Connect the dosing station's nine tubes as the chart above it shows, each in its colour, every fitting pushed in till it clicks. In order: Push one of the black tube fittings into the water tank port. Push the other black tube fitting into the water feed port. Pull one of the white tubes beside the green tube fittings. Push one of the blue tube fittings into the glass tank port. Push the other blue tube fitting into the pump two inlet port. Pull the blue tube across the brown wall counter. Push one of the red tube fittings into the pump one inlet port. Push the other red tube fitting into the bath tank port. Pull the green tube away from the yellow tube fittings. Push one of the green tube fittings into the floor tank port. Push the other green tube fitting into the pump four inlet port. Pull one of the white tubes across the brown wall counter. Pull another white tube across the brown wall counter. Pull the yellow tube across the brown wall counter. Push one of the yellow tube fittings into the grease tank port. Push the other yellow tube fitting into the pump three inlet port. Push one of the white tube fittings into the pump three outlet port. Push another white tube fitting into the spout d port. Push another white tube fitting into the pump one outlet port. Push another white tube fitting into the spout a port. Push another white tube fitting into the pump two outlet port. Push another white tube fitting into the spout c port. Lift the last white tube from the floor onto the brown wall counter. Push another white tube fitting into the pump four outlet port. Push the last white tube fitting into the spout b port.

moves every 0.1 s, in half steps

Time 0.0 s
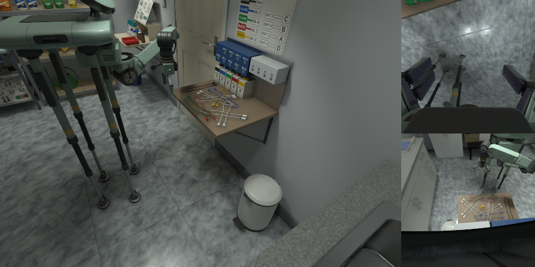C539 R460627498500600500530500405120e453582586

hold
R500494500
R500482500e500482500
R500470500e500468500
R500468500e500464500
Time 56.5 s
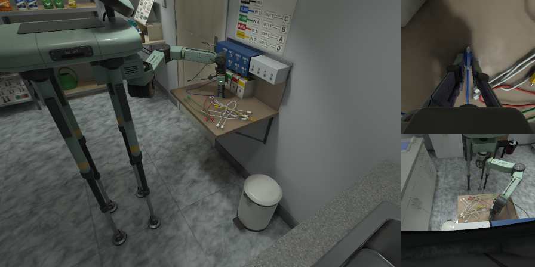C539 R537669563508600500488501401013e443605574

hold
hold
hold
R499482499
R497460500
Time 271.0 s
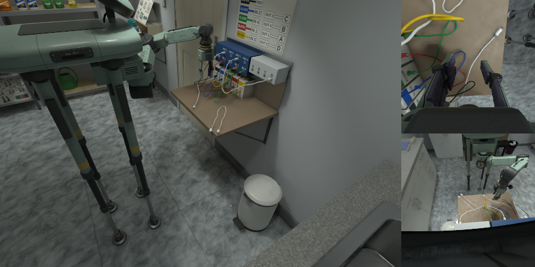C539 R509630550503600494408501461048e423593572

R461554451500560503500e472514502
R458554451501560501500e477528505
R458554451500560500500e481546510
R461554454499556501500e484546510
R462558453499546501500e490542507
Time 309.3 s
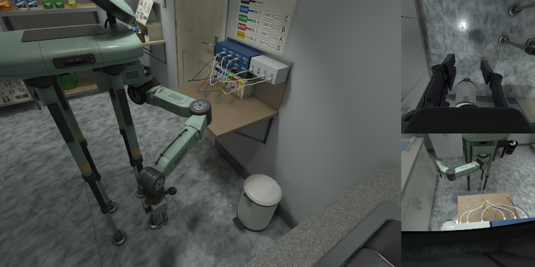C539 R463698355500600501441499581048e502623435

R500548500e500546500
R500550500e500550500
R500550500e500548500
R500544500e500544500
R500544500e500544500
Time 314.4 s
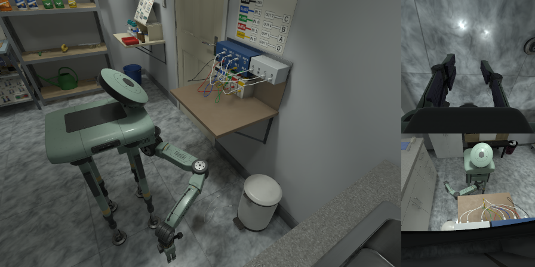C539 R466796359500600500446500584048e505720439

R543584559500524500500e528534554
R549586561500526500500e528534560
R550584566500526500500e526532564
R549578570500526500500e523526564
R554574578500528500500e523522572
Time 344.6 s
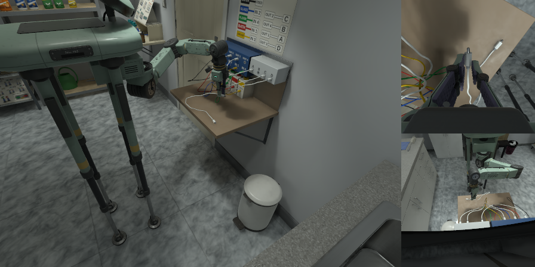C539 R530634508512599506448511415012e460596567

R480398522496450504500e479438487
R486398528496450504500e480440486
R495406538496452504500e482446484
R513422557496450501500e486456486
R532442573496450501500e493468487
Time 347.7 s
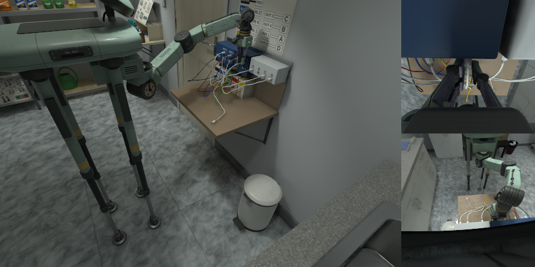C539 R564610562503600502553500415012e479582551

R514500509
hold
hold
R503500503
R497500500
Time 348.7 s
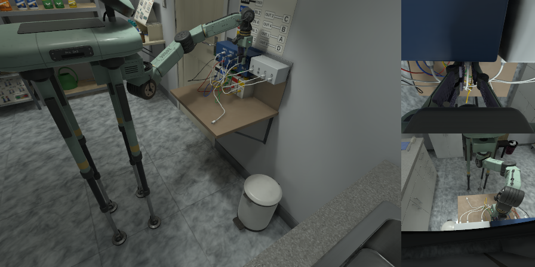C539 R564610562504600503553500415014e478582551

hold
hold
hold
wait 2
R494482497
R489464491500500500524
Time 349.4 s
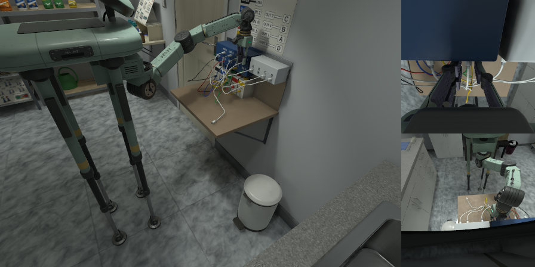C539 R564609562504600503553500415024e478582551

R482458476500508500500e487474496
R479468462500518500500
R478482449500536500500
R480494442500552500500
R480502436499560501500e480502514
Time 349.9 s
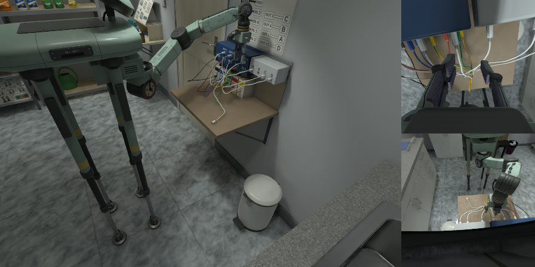C539 R559602551505600502532501405048e473578552

R478504435499562501500
R478506435499562501500
R478510438499560501500
R480516439497560500500e494514511
R481520438497562500500e494516511
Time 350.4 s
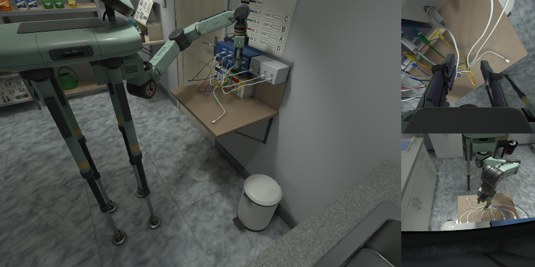C539 R553604535505600499477501403048e470581556

R481526440499562501500
R481532443500562500500
R482538447500562500500
R482540450497560500500e500518508
R482546450499562501500e494506506
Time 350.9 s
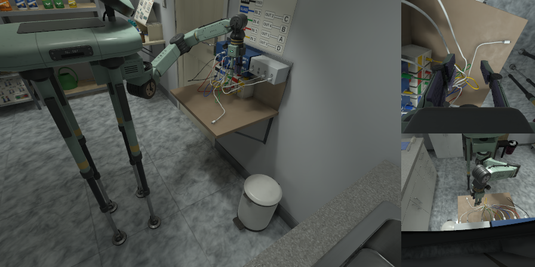C539 R548613520504600496429500430048e471587559

R482546453499560501500e496512507
R484548452499562501500e510530507
R485548453497562500500e507522504
R482546456497560500500e500508503
R478546457499560501500e503514503
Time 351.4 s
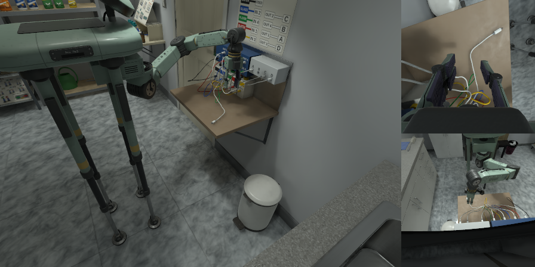C539 R543625508501600494402500478048e471591560

R474548459500562500500e508530506
R472548463500560500500e507534507
R468546467497560500500e497512506
R462546470499560501500e491508508
R458548474499562501500e493520510
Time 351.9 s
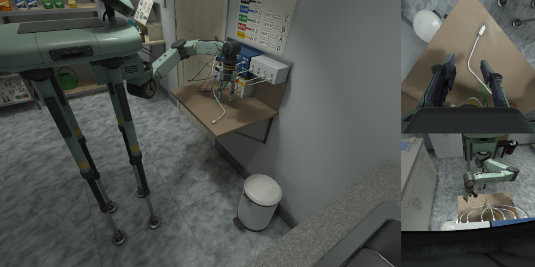C539 R535637499498600494405500533048e472596561

R458548474499560501500e497534511
R459552475499548501500
R461558474500536500500
R473554478500520500500
R483542483
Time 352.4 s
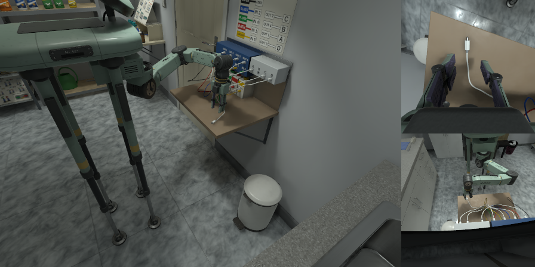C539 R525651492495600495425500566048e471605564

R493524490
hold
hold
hold
hold
R500512500500500500476
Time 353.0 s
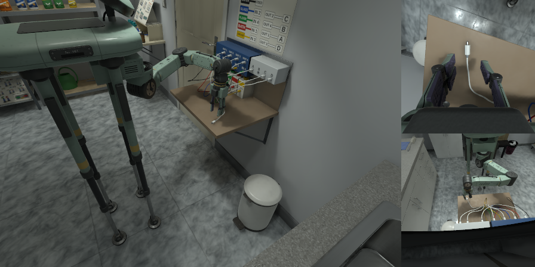C539 R524655491495600495425500566048e472607564

R501526499499500501500e497506503
R500536497e499516504
R500536497e500518503
R497538497e500522503
R497542497e499524504
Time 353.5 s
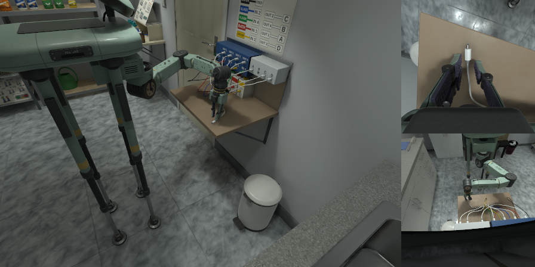C539 R524664490494600494425499567024e472611564

R499538499e497516503
R499534499
R499518499
hold
hold
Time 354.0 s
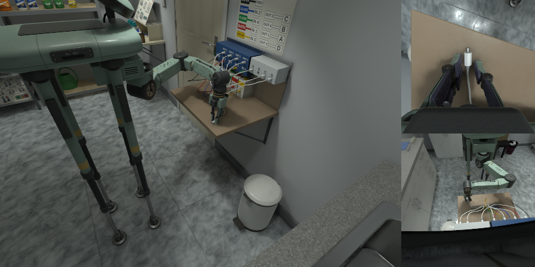C539 R524669490495600495425499566023e472614564

hold
R500502500499502501476
hold
hold
hold
hold
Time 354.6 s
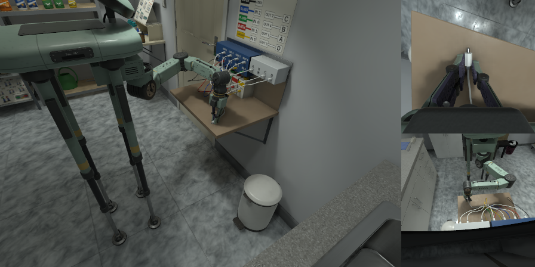C539 R524669490494600494426500567013e472614564

R500502500
hold
hold
R494482500
R489458497
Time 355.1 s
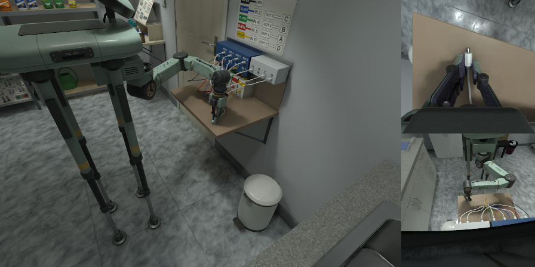C539 R523667490494600494426500567012e472614564

R482426496
R479404495500498500500e490450498
R483398500500492500500e489444497
R490406504500484500500e487446496
R497420506499468501500e486448494
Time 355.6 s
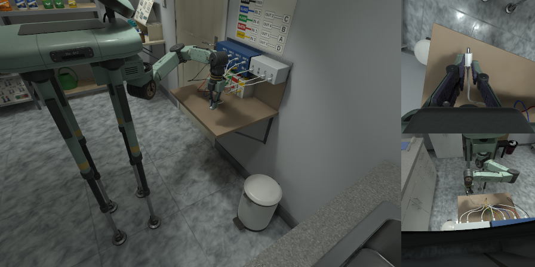C539 R519643490496600494421500561012e469602564

R501436507500454503500e484454496
R507444510501446501500e482454496
R508446511500446500500e477452494
R510446513500448500500e476450493
R511444514500446500500
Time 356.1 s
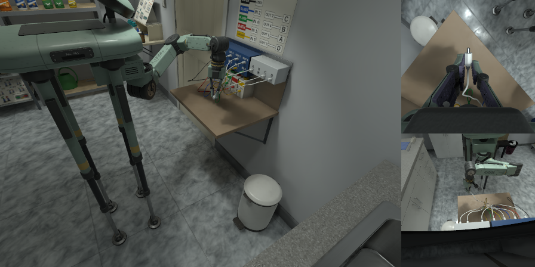C539 R521628493498600492402500518012e464589563

R513446516500446500500
R514448517500446500500
R520450520500446500500
R524454522500448500500e502482490
R531460526503446500500e509486489
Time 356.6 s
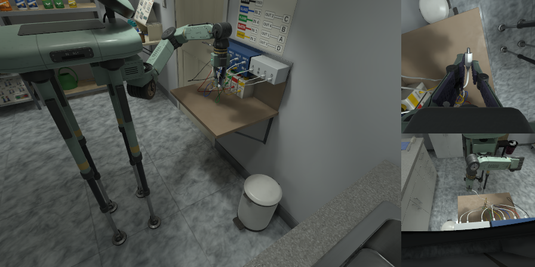C539 R526615498502600492405500470012e460580560

R536468529503446500500e504480487
R541474530500448500500e510492490
R542478532500448500500e516500493
R545484532500446500500e514492489
R546486533501446499500
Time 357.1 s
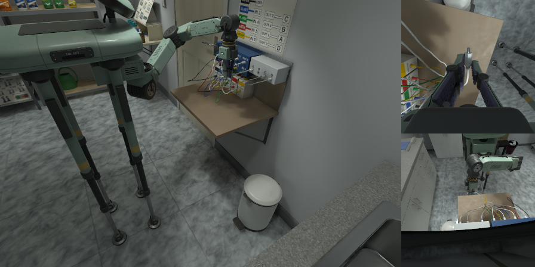C539 R537609506505600494430499428012e463578557

R545484532501448499500e519496487
R543484533501448499500e524500488
R545486534501446499500
R545486532501448499500
R545486532501446499500
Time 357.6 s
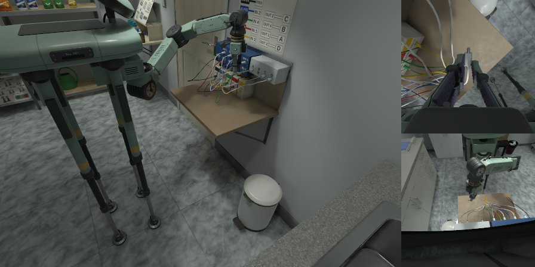C539 R548606513507600497467500406012e468576553

R545486532500446500500e531504483
R545488534500446500500
R546490533500448500500
R546492533503448500500
R545498532503446500500
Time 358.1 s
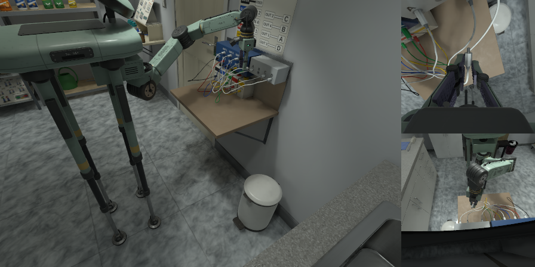C539 R561603523506600501519500402012e476575547

R536518526501448499500
R529536522501450499500e511504494
R534546526501460499500e517512495
R546548533501472499500e528520489
R548540532500486500500
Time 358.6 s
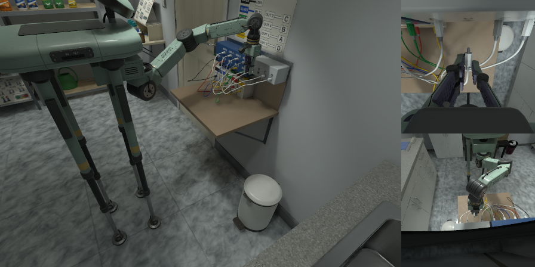C539 R571612530505600504552500415012e482578544

R539524526
R522510514
hold
hold
hold
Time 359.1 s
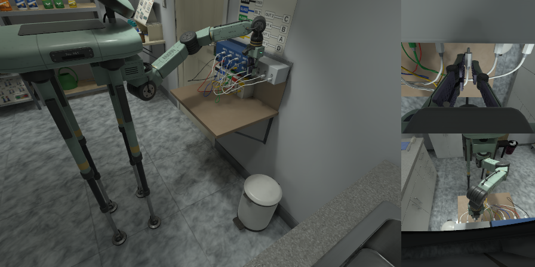C539 R575615532506600504553500415012e486581542

R508500503500498500500
R517502506500496500500
R518502507500496500500
R514502509
R514500509
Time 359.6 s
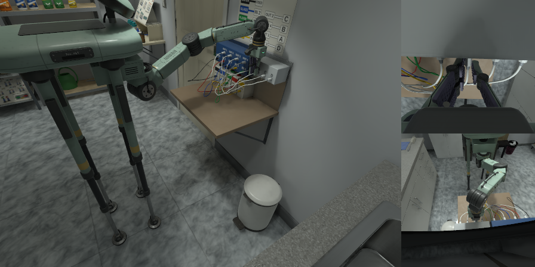C539 R579615534505600504555500416012e490582539

R514500509
R515500510
R517500512
R515502510
hold
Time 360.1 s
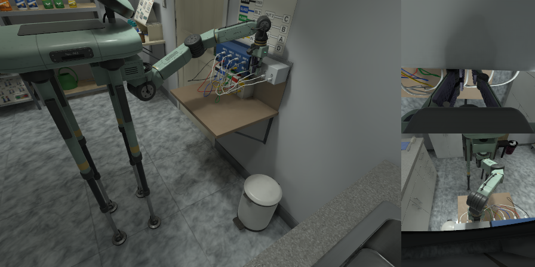C539 R581615535504600503555501416012e493583536

hold
R503500503
R497500500
hold
R497500500
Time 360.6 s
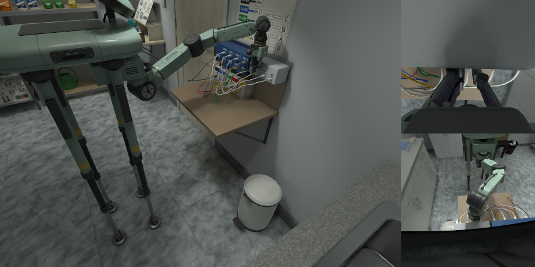C539 R581615535506600504555500416012e492582537

hold
hold
R499500499500500500514
R500500500500500500511
hold
hold
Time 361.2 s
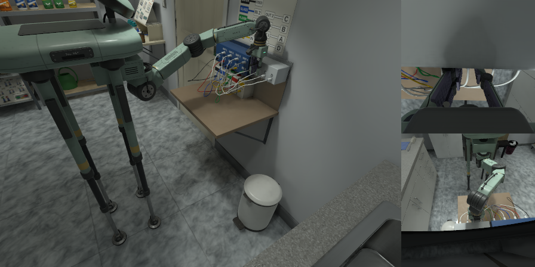C539 R581615535506600504555500416023e492582537

hold
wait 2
R494482497
R486464491500500500540e492476494
R472454486500500500540
R456456484501500499540
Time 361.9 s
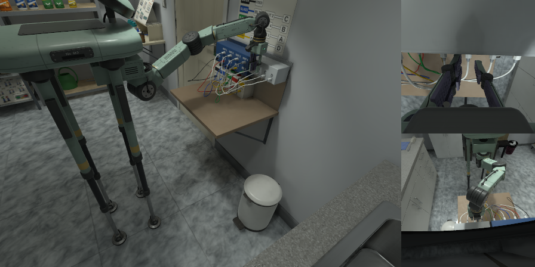C539 R578609534506600504555500416027e489579537

R434458478501500496540
R417464472503502494540
R406466469503502494540e423484553
R404466468504502496540
R408468469504502496540
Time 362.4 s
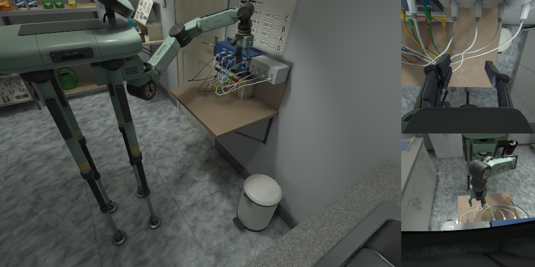C539 R556599527512599508554500416069e471573550

R416470471501502496540e447502532
R431476478500502497540e464510526
R453484487500502500534
R476492493
hold
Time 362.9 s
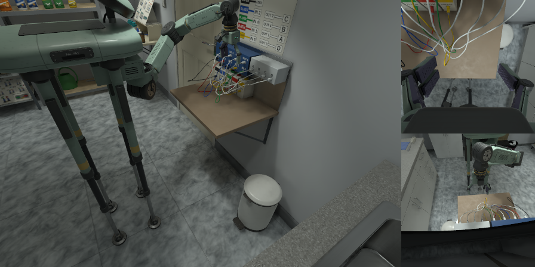C539 R541594522515598509552500415112e461572555

hold
R501500501500500500500
R500500500
hold
hold
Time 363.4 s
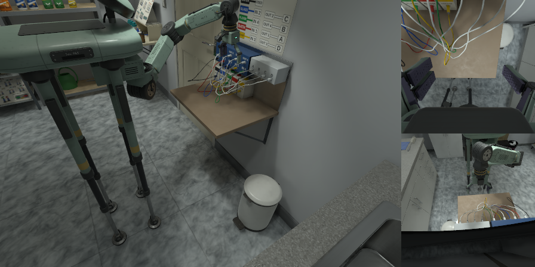C539 R541594522515598509552500415120e461572555

hold
hold
hold
hold
hold
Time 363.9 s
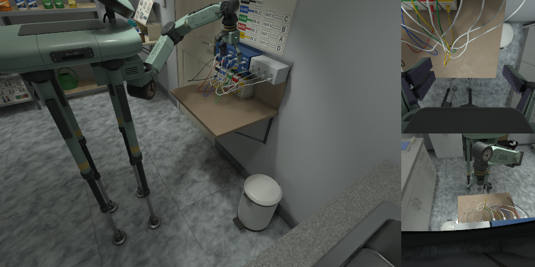C539 R541594522515598509552500415120e461572555

hold
hold
hold
hold
hold
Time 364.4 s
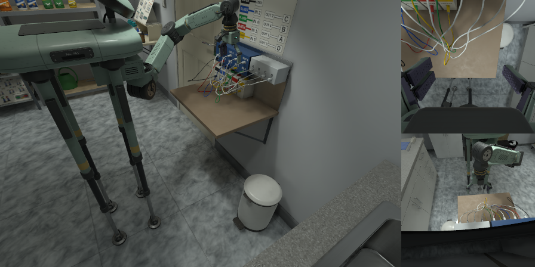C539 R541594522515598509552500415120e461572555

done
